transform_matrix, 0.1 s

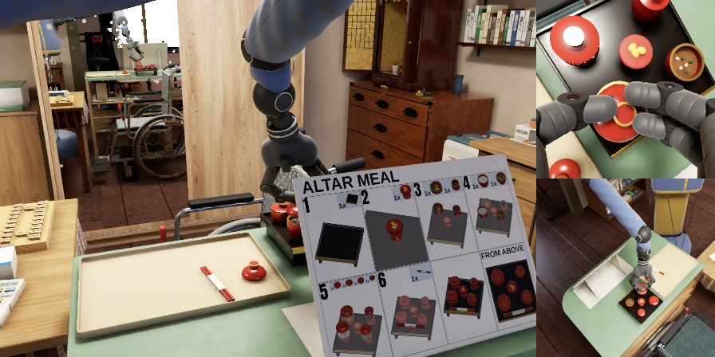R 972 -247 128, 41 -4 -91, 24 -96 15, 9, tips 0 -19 159, 15 8 159, -15 17 161. Base. Camera 117 -638 502, 83 46 -33, 48 -87 0
matrix: 0.879 0.240 0.411 0.972 0.280 -0.959 -0.039 -0.247 0.385 0.149 -0.911 0.128; gripper: 0.009; thumb: 0.000 -0.019 0.159; index: 0.015 0.008 0.159; middle: -0.015 0.017 0.161
base: 0.000 0.000 0.000

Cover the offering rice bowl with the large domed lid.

matrix: 0.883 0.244 0.400 0.976 0.281 -0.959 -0.036 -0.247 0.375 0.144 -0.916 0.120; gripper: 0.000; thumb: 0.000 -0.016 0.158; middle: -0.015 0.013 0.158
